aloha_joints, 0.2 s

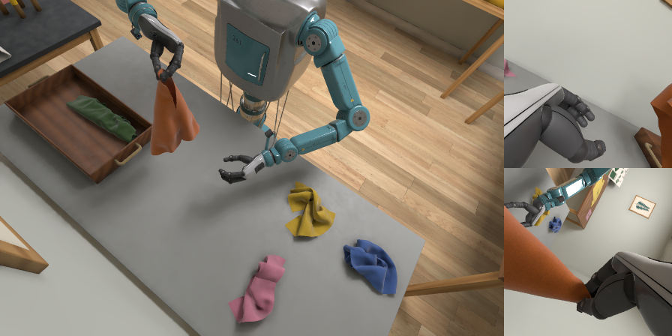R joints 142 16 -132 83 40 29 12, 579 62 1293, 77 54 -34, -57 82 0, 0, tips 12 38 125, 20 46 124, 4 47 125. L joints 13 55 -30 107 25 -6 104, 524 222 950, 38 -88 -30, -92 -38 -3, 35, tips 15 -23 124, 21 -72 125, 4 -72 125. Torso joints 325. Base. Camera 895 493 1792, -44 -20 -87, -59 79 12
[0.235, 0.963, -0.531, 1.864, 0.442, -0.098, 1.809, 0.36, 0.015, -0.023, 0.124, 0.021, -0.072, 0.125, 0.004, -0.072, 0.125, 2.471, 0.279, -2.302, 1.448, 0.691, 0.500, 0.216, 0.00, 0.012, 0.038, 0.125, 0.020, 0.046, 0.124, 0.004, 0.047, 0.125, 0.325, 0.000, 0.000, 0.000]

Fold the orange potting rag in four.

[0.149, 0.796, -0.416, 1.826, 0.391, -0.049, 1.792, 0.37, 0.015, -0.022, 0.124, 0.021, -0.072, 0.125, 0.004, -0.072, 0.125, 2.490, 0.272, -2.305, 1.429, 0.672, 0.517, 0.257, 0.00, 0.017, 0.054, 0.119, 0.020, 0.038, 0.120, 0.005, 0.042, 0.123, 0.324, 0.000, 0.000, 0.000]
